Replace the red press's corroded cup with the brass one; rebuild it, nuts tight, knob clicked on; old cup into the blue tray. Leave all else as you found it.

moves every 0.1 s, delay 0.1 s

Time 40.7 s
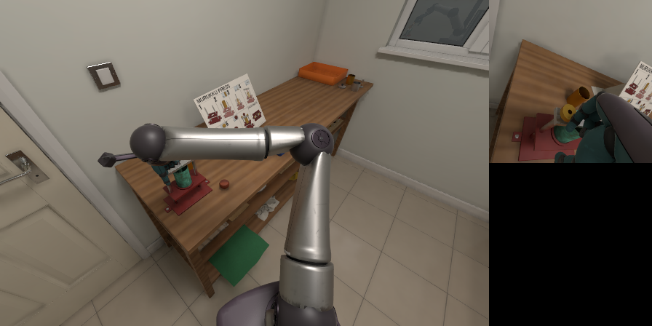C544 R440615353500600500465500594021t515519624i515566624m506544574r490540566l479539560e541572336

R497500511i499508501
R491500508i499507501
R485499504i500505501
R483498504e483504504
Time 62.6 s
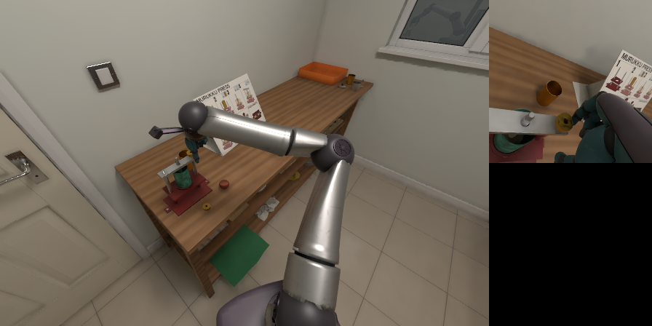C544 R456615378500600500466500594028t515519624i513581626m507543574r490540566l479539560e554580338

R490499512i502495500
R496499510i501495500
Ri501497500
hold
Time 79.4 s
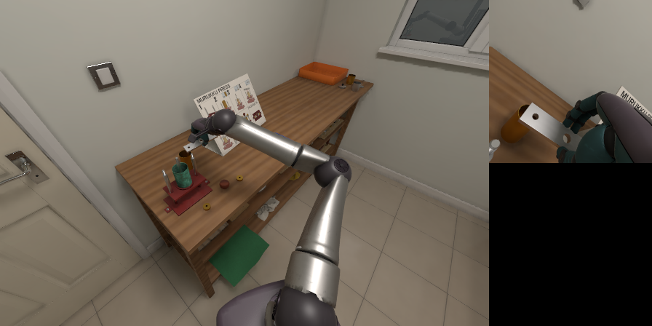C544 R461625410484595527436469570025t515526624i524566625m506566625r490543556l478542551e568605342

R546547509493503497500e527524490
R544549505488503495500e520520492
R539552502484504492500e512516495
R532554500482504491500e504514499
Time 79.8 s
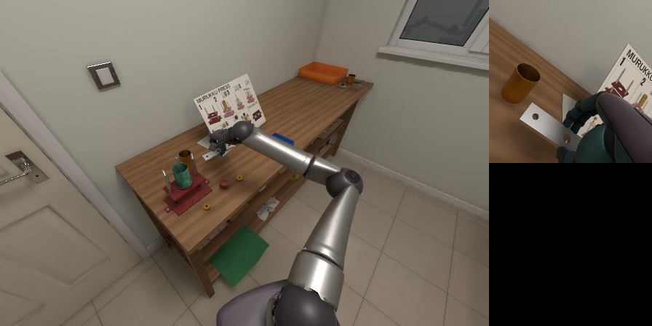C544 R478644412492599514438484577025t515526624i524566625m506566625r490543556l478542551e576612339

R522551499483503492500e497512503
R513544499487502493500e493510505
R505533499492501495500e494510504
R501523499
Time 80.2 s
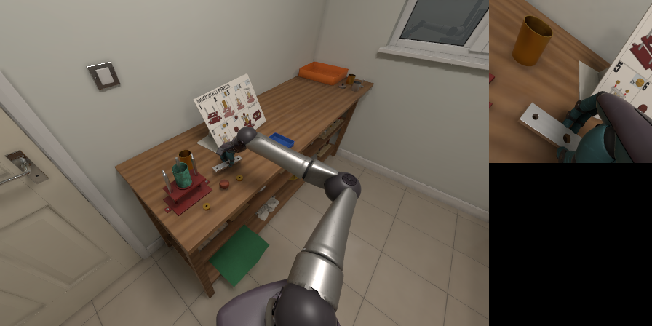C544 R483659411499600499439500579025t515526624i524566625m506566625r490543556l478542551e575616340

R500512499
hold
hold
Rt501514497i499494499m500493498
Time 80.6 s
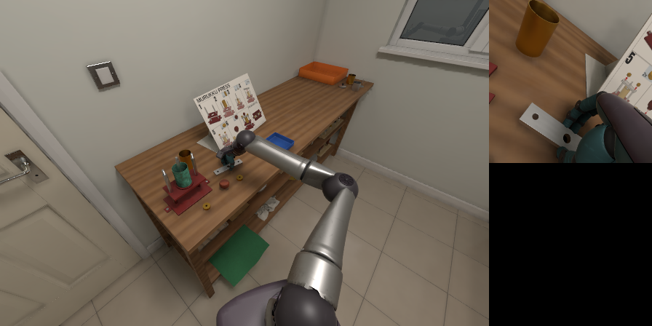C544 R483661411500600499439500579025t515526624i524566625m506566625r490543556l478542551e574617340

Rt500505499i500498499m500497499
Rt500499500i500501500m500501500
Rt500497500i500503500m500503500
Rt500496500i500505500m500505500
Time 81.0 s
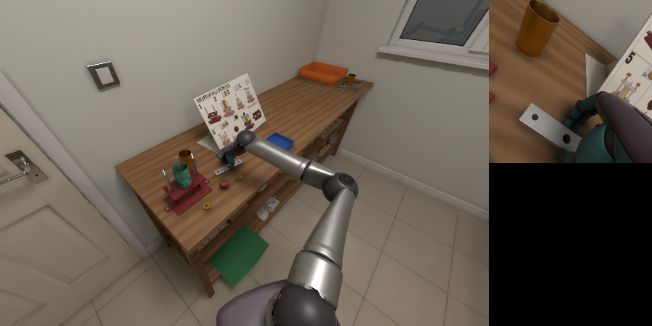C544 R483661411500600499439501579029t515524624i524568625m506567625r490543556l478542551e574617341

Rt500490500i500511500m500513500r500498504l500498504
Rt500488500m500514500r500499503l500499503
Rt500489500m500513500r500498506l501498506
Rt500497500i500504500r500499504l501499504
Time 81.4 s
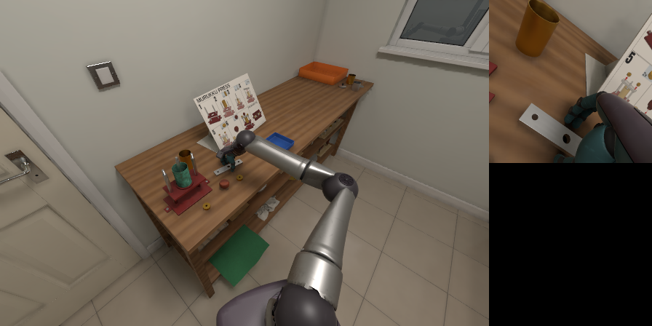C544 R483661411500600499439501579052t515513624i524578625m506580625r490541560l478540555e574617341

Rt500502501i500503501r500500504l500500503
R500498499t500504500r500500502l500500502
R500486498502501502500m499500501r500500502
R499472497506502503500i500499500m500497501r500499503l501499502e506491496
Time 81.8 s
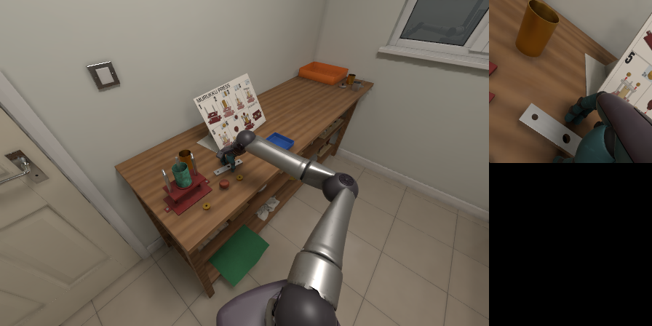C544 R483660411499600499439500580052t515515624i524580626m506584625r490541564l478539558e574617340

R497456493511504506500m500496500r500499502e513486491
R493447488515505509500i500499500m500499500e515483489
R488443482517506511500t500508499i500496499m500497499r500500499l500501499e517482487
R483442477517506511500t500499500i500499500m500497500r500501500l500501500e511482490
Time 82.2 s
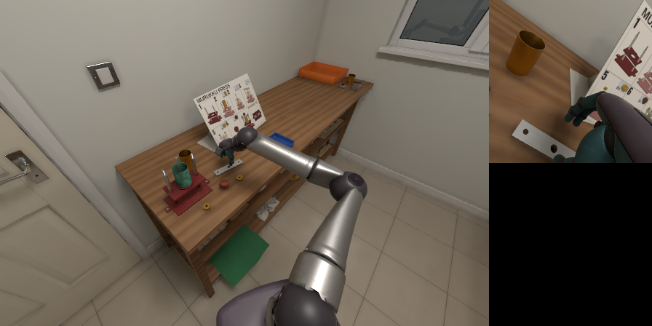C544 R480644409491598515445482581047t515517624i524578625m506581625r490540566l479539560e579612337

R477444472513506508500t500498500r500500501e500478496
R473447469508506506500r500500501e490473501
R469450466503506504500e480467505
R467453464500506503500e475464506
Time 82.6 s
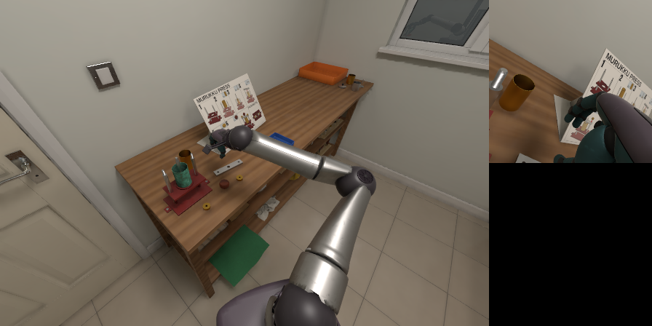C544 R470624398484595528454468583048t515515624i524578626m506578625r490540566l479539560e578603336

R464456461498506501500e468462507
R463459460496507499500e461461507
R460463460491507497500e452460507
R459467460486507494500e444461507
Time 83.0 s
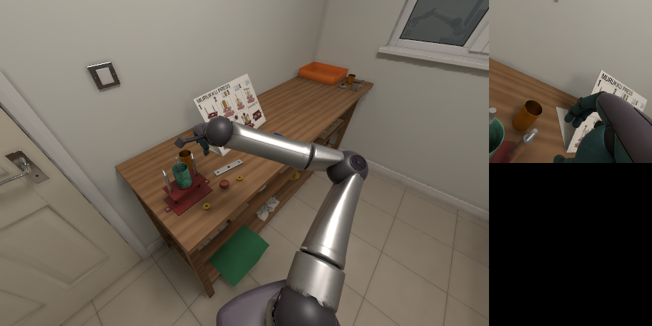C544 R457610385487597523460474588048t515515624i524578626m506578625r490540566l479539560e566590338

R459474460483506492500e439465506
R462482462483505491500e440472504
R471493470485504492500e452483502
R481502480489503494500e466492502
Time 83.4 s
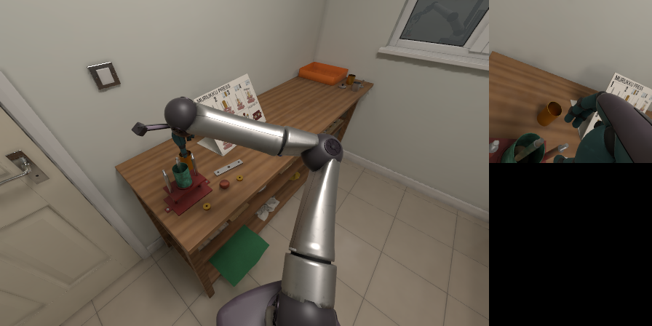C544 R446605373497600504464495593048t515515624i524578626m506578625r490540566l479539560e546580340

R491505490493502497500
hold
R500501498
R501500499500500500500
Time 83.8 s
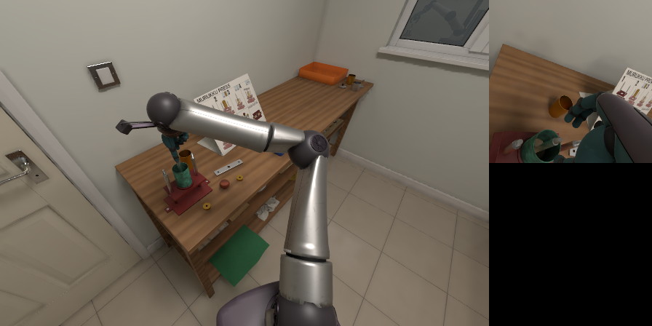C544 R444607371499600500466500594048t515515624i524578626m506578625r490540566l479539560e542579341

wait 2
R501507499t500505500i500495500m500495500
R501515499
R501523500i500495500m500495500
R501524500t500504500i500495500m500495500e503511505
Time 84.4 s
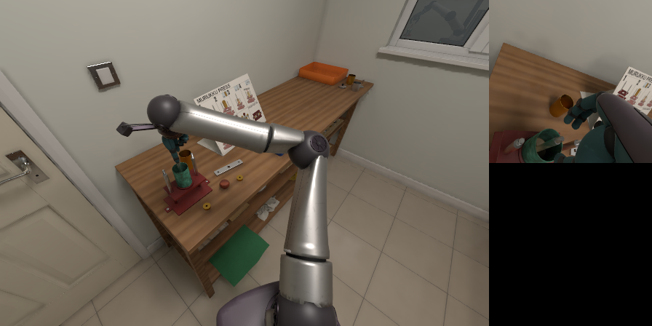C544 R444610371499600500466500594039t515519624i524573626m506574625r490540566l479539560e542580341

R501522499500500499500e502512506
R501517499t500503500
R501510499t500501500i500498500r500500499
R501505499t500505499i500497499m500497499r500500498l500500498
